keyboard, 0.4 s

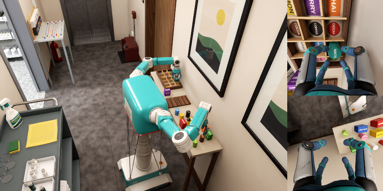R 379 1147 981, 1 100 0, 72 0 70, 59, tips 0 -36 123, 36 0 123, 0 36 123, -36 0 123. L 341 1336 1870, 8 100 1, 50 -5 87, 45, tips 0 29 123, 29 0 123, 0 -29 124, -29 0 123. Base. Camera 2276, 0 65 76, 100 1 0

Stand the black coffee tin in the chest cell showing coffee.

L> d9 r18 s93 e1 j1 z6 thumb 0 3 0 index 3 0 0 middle 0 -4 0 ring -3 0 0
